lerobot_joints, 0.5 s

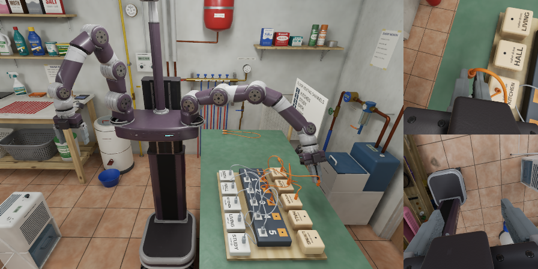R joints 31 -2 14 128 0 40 -31, 286 -323 318, 0 0 -100, 0 -100 0, 94. L joints 69 69 -3 62 45 37 -99, 374 740 185, 53 20 -83, 10 -98 -17, 11. Torso joints 895. Base. Camera 1135 230 823, -88 1 -48, 0 100 1
{"right_j1.pos": 31.2, "right_j2.pos": -2.0, "right_j3.pos": 13.8, "right_j4.pos": 127.8, "right_j5.pos": 0.0, "right_j6.pos": 40.3, "right_j7.pos": -31.3, "right_grip.pos": 100, "left_j1.pos": 68.9, "left_j2.pos": 68.6, "left_j3.pos": -2.9, "left_j4.pos": 62.0, "left_j5.pos": 44.9, "left_j6.pos": 36.7, "left_j7.pos": -99.5, "left_grip.pos": 12, "t1.pos": 895.0, "forward.pos": 0.0, "left.pos": 0.0, "turn_left.pos": 0.0}

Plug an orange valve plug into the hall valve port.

{"right_j1.pos": 31.1, "right_j2.pos": -2.1, "right_j3.pos": 13.8, "right_j4.pos": 127.9, "right_j5.pos": 0.0, "right_j6.pos": 40.3, "right_j7.pos": -31.1, "right_grip.pos": 100, "left_j1.pos": 62.6, "left_j2.pos": 73.7, "left_j3.pos": 2.5, "left_j4.pos": 60.3, "left_j5.pos": 67.6, "left_j6.pos": 35.7, "left_j7.pos": -110.3, "left_grip.pos": 0, "t1.pos": 895.0, "forward.pos": 0.0, "left.pos": 0.0, "turn_left.pos": 0.0}
